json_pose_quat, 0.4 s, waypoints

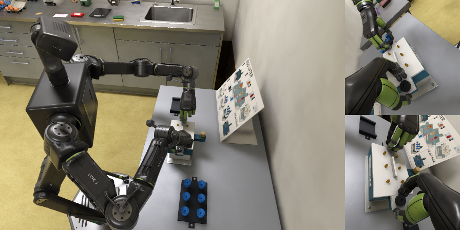R 459 -137 119, 0 0 -100, 77 63 0, 34, tips 15 22 124, 24 71 125, 6 71 125, -10 40 65, -22 39 58. L 516 60 119, 0 0 -100, 26 97 0, 37, tips 15 -20 124, 24 -72 126, 6 -73 125, -10 -40 66, -21 -39 59. Base. Camera 333 -746 938, 11 71 -70, 99 -14 1
{"right": {"position": [0.459, -0.137, 0.119], "rotation": [0.001, 0.429, 0.903, -0.002], "gripper": 0.034, "thumb": [0.015, 0.022, 0.124], "index": [0.024, 0.071, 0.125], "middle": [0.006, 0.071, 0.125], "ring": [-0.010, 0.040, 0.065], "little": [-0.022, 0.039, 0.058]}, "left": {"position": [0.516, 0.060, 0.119], "rotation": [0.002, 0.132, 0.991, 0.000], "gripper": 0.037, "thumb": [0.015, -0.020, 0.124], "index": [0.024, -0.072, 0.126], "middle": [0.006, -0.073, 0.125], "ring": [-0.010, -0.040, 0.066], "little": [-0.021, -0.039, 0.059]}, "base": [0.000, 0.000, 0.000]}

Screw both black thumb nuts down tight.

{"right": {"position": [0.460, -0.138, 0.119], "rotation": [-0.002, 0.081, 0.997, 0.000], "gripper": 0.035, "index": [0.024, 0.072, 0.125], "ring": [-0.010, 0.040, 0.066], "little": [-0.022, 0.039, 0.059]}, "left": {"position": [0.516, 0.060, 0.117], "rotation": [0.002, 0.132, 0.991, 0.002], "gripper": 0.038, "thumb": [0.015, -0.021, 0.125], "index": [0.024, -0.075, 0.126], "middle": [0.006, -0.073, 0.126]}}
